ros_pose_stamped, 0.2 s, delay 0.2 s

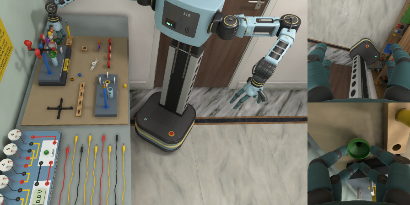R 343 -700 50, 19 7 -98, -35 94 -1, 37, tips 19 -26 131, 19 27 131, -19 6 130, -19 -6 130. L 251 468 195, 0 0 -100, 77 -64 0, 112, tips 19 66 131, 19 -66 131, -19 -66 131, -19 66 131. Base. Camera 1180 408 1139, -56 -26 -79, -51 85 8
right_pose: {position: {x: 0.3429, y: -0.7001, z: 0.0496}, orientation: {x: -0.175, y: 0.979, z: 0.015, w: 0.102}}
right_gripper: {position: 0.0366}
right_thumb: {thumb_x: 0.0187, thumb_y: -0.0259, thumb_z: 0.1306}
right_index: {index_x: 0.0186, index_y: 0.0269, index_z: 0.1308}
right_middle: {middle_x: -0.0186, middle_y: 0.0058, middle_z: 0.1302}
right_ring: {ring_x: -0.0186, ring_y: -0.0059, ring_z: 0.1301}
left_pose: {position: {x: 0.2511, y: 0.4684, z: 0.1946}, orientation: {x: 0.907, y: 0.422, z: -0.001, w: 0.002}}
left_gripper: {position: 0.1117}
left_thumb: {thumb_x: 0.0186, thumb_y: 0.0661, thumb_z: 0.1310}
left_index: {index_x: 0.0186, index_y: -0.0661, index_z: 0.1310}
left_middle: {middle_x: -0.0186, middle_y: -0.0661, middle_z: 0.1310}
left_ring: {ring_x: -0.0186, ring_y: 0.0661, ring_z: 0.1310}
base: {forward: 0.0000, left: 0.0000, turn_left: 0.000}

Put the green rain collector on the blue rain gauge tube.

right_pose: {position: {x: 0.3399, y: -0.6784, z: 0.0875}, orientation: {x: -0.175, y: 0.979, z: 0.015, w: 0.102}}
right_gripper: {position: 0.0216}
right_thumb: {thumb_x: 0.0187, thumb_y: -0.0170, thumb_z: 0.1286}
right_index: {index_x: 0.0186, index_y: 0.0129, index_z: 0.1278}
right_middle: {middle_x: -0.0186, middle_y: -0.0049, middle_z: 0.1253}
right_ring: {ring_x: -0.0186, ring_y: 0.0042, ring_z: 0.1252}
left_pose: {position: {x: 0.2511, y: 0.4683, z: 0.1946}, orientation: {x: 0.907, y: 0.422, z: -0.001, w: 0.002}}
base: {forward: 0.0001, left: 0.0000, turn_left: 0.000}
